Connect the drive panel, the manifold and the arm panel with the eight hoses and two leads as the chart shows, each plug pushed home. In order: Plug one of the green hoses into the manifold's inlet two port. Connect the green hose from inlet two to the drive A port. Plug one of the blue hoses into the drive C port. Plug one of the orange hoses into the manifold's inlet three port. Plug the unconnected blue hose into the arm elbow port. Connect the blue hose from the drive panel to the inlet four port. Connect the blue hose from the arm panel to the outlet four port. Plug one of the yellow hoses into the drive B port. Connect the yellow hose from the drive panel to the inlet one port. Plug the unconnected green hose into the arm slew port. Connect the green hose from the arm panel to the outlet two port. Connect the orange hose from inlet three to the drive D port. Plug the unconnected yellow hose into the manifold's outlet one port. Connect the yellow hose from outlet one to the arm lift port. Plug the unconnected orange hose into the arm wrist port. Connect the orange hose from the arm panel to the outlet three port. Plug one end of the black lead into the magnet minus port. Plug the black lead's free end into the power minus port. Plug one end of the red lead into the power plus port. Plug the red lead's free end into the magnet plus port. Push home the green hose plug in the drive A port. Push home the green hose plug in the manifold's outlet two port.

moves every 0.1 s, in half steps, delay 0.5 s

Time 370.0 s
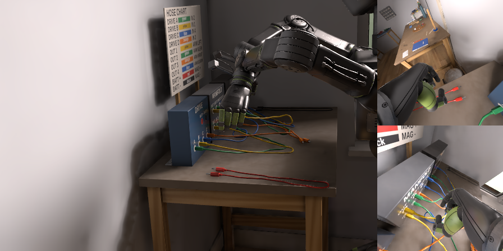C515 R538584669477597504535504594013t517527606i517567608m507544574r490540566l479540559e596523692 L516586577477597508531500595010t518470606i518435608m507457574r490460566l478461559e560526528

R548500603504516500500
R549500601503516499500
R549498601503516502500
R549500601503516502500
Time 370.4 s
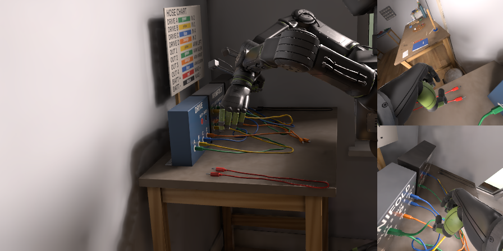C515 R548584691476597508545504589013t517527606i517567608m507544574r490540566l479540559e607519706 L516585577477597508531500595010t518470606i518435608m507457574r490460566l478461559e560526528

R545506596504516500500
R537518580504512500500
R530534559503510499500
R521552540
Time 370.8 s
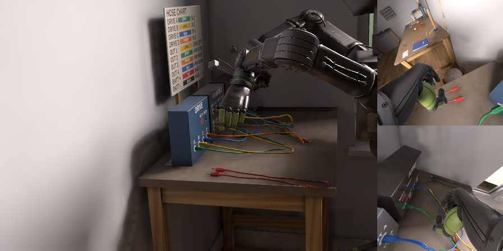C515 R559585713477597513555502583013t517527606i517567608m507544574r490540566l479540559e620521719 L516586577477597508531500595010t518470606i518435608m507457574r490460566l478461559e560526528

R514562527502504501500
R512564519502504501500
R511558516502504501500e496538514
R509544512e499536513
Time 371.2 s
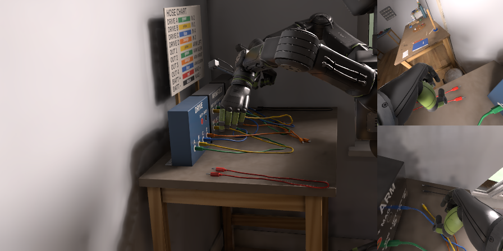C515 R568587734478596517564501577013t517527606i517567608m507544574r490540566l479540559e632526728 L517585578477597508531500595010t518470606i518435608m507457574r490460566l478461559e560526528

R507528509e499526509
R503512502e500512504
hold
hold
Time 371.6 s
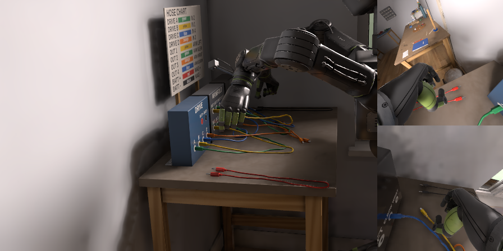C515 R571600742479596519567500574013t517527606i517567608m507544574r490540566l479540559e633532732 L516586578477597508531500595010t518470606i518435608m507457574r490460566l478461559e560526528

hold
hold
hold
hold
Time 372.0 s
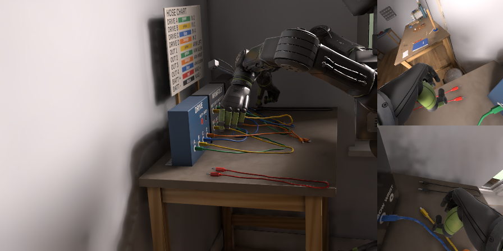C515 R572607744479596520568500573013t517527606i517567608m507544574r490540566l479540559e634538734 L516585578477597508531500595010t518470606i518435608m507457574r490460566l478461559e560526528

R499498497
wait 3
R493506508500498500500
R484518516500494500500e487522502
R473532526500490500500e484536504
R468540530500488500500e484540504
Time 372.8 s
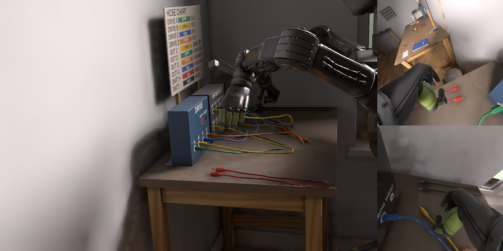C515 R572607744479596520568500573013t517527606i517567608m507544574r490540566l479540559e633538734 L516586578477597508531500595010t518470606i518435608m507457574r490460566l478461559e560526528

R478538522502490501500e488538505
R489532510
R498524503
R500516500
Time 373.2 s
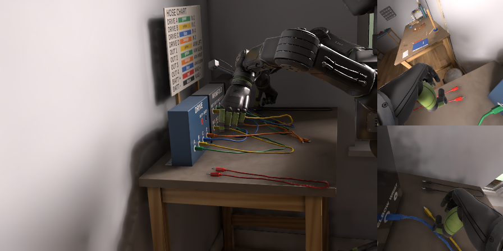C515 R569610746478596519566500575013t517527606i517567608m507544574r490540566l479540559e632540734 L516586578477597508531500595010t518470606i518435608m507457574r490460566l478461559e560526528

R501508498
hold
Rt499500501
hold
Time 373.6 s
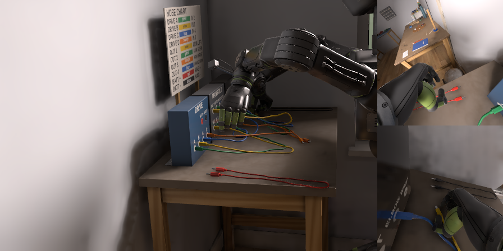C515 R565618750477596518562500579014t517527606i517567608m507544574r490540566l479540559e630547735 L516585578477597508531500595010t518470606i518435608m507457574r490460566l478461559e560526528

Rt499505500i501495500
hold
Ri500495500
Ri500495500
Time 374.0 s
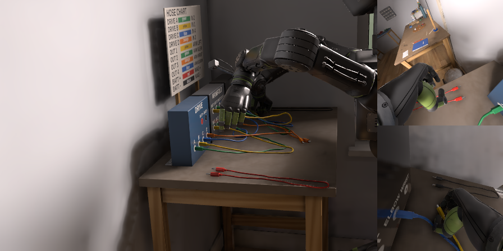C515 R564620750477596518562500579014t518527606i517567608m507544574r490540566l479540559e629548735 L516585578477597508531500595010t518470606i518435608m507457574r490460566l478461559e560526528

Ri500495500
Rt499500499i500497499
Rt500507497i502492496m500500498r500500498l500500499
Rt501514493i503487492m500500497r500500497l500500497
Rt501516493i503486492m500500497l501500497
